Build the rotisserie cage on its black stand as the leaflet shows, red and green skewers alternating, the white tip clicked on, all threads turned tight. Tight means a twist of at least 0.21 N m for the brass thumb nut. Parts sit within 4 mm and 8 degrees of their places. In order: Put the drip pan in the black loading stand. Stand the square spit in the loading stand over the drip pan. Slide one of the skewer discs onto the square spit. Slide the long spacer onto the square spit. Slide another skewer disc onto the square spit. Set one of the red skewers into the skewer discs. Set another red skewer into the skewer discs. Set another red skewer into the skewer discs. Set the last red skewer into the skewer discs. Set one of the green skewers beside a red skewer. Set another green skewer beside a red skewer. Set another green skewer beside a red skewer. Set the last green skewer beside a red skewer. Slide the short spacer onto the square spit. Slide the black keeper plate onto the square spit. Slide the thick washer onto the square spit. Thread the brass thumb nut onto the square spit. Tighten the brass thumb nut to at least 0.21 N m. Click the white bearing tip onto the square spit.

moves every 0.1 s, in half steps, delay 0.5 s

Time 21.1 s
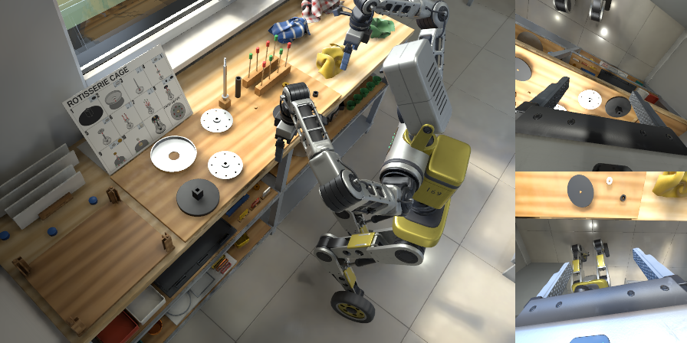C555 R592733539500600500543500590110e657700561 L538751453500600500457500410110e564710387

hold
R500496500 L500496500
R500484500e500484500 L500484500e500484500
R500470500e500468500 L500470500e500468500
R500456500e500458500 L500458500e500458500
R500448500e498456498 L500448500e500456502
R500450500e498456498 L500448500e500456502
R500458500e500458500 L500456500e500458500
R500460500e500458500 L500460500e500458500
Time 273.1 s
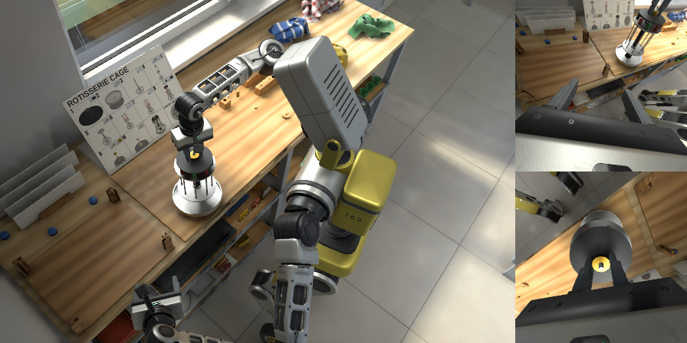C555 R468757443500600500410500457029e520699493 L454758344478557579596500527080e533754299

hold
R500500500500512500500
R500500500500522500500
R500500500500516500500
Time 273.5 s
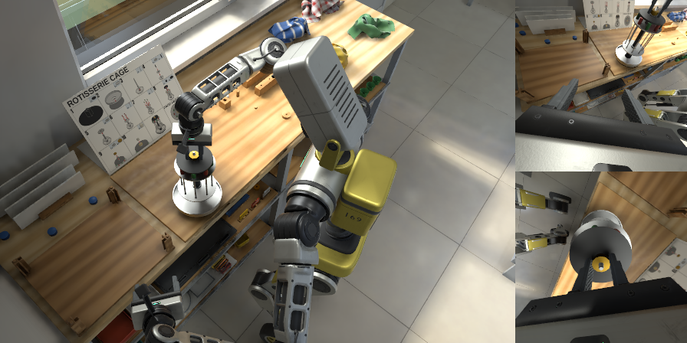C555 R468757443500600500400500498029e521697492 L454758344478557579596500527080e533754299

hold
hold
R498500500500512500500
R498500500500522500500
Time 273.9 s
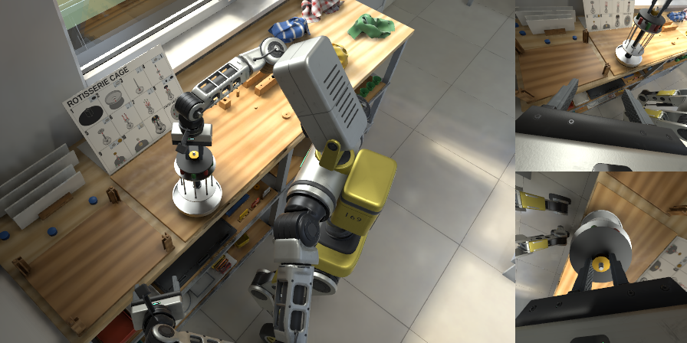C555 R468757444500600500400500501029e521697492 L454758344478557579596500527080e533754299

R500500500500518500500
hold
hold
R500500500500492500510
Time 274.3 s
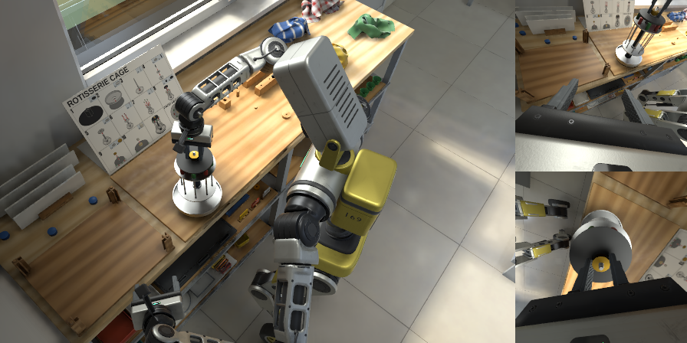C555 R468757444500600500400500509029e521696492 L454758344478557579596500527080e533754299

R498500500500478500500
R500500500500446498500
R500500500500412500500
R500502500500398500500
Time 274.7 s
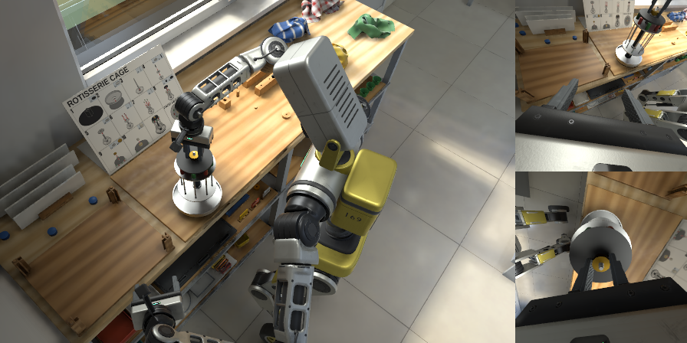C555 R468757444500600500402500519029e521696492 L454758344478557579596500527080e533754299

R500500500500394500500
R500500500500394500500
R500500500500394500500
R500502500500394500500
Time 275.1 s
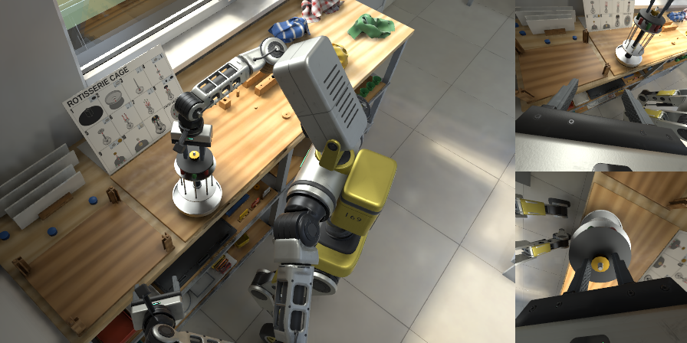C555 R468757444500600500401500490039e520698493 L454758344478557579596500527080e533754299

R500500500500396500500
R500500500500396500500
R500500500500394500500
R500500500500394500500
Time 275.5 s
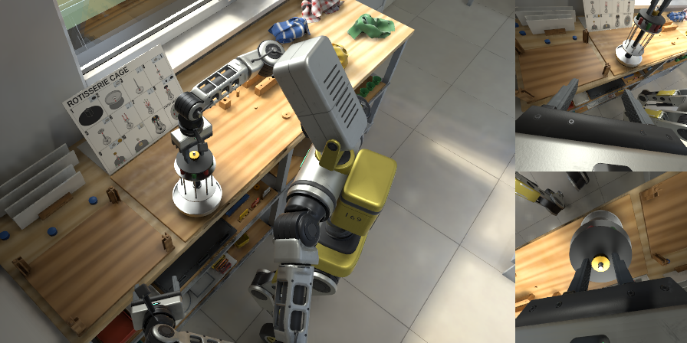C555 R468757444500600500438500422039e519702494 L454758344478557579596500527080e533754299

R500500500500394500500
R500500500500394500500
R500502500500394500500
R500500500500394500500
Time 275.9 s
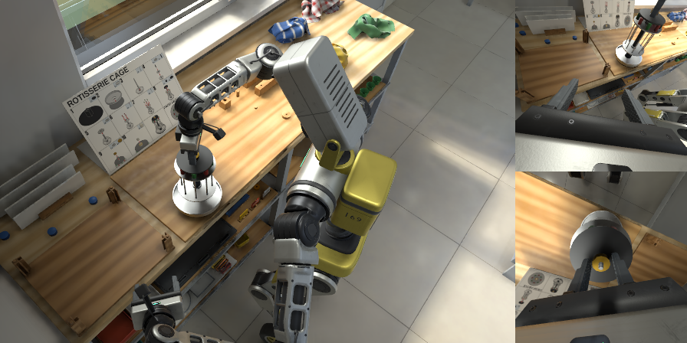C555 R468757444500600500512500401039e518706495 L454758344478557579596500527080e533754299

R500500500500394500500
R500500500500394500500
R500500500500396500500
R500500500500396500500
